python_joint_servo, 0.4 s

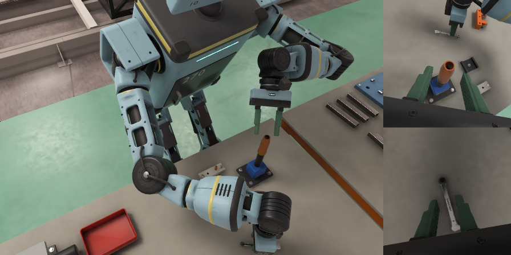R joints 88 23 -55 69 -122 102 167, 609 -206 854, -2 -1 -100, -75 67 0, 28. L joints 97 26 -69 135 -134 86 57, 421 -17 1024, 54 -49 -69, -68 -74 0, 46. Torso joints 418. Base. Camera 708 -525 1691, -50 39 -77, 60 80 2
right.servo_j([1.539, 0.402, -0.966, 1.209, -2.133, 1.778, 2.918])
right.gripper.move(0.028)
left.servo_j([1.690, 0.449, -1.207, 2.363, -2.340, 1.505, 0.996])
left.gripper.move(0.046)
torso.move(0.418)
base.move(0.000, 0.000, 0.000)

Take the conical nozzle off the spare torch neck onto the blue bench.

right.servo_j([1.523, 0.372, -0.986, 1.146, -2.157, 1.722, 2.887])
left.servo_j([1.646, 0.428, -1.286, 2.278, -2.441, 1.419, 0.973])
torso.move(0.416)
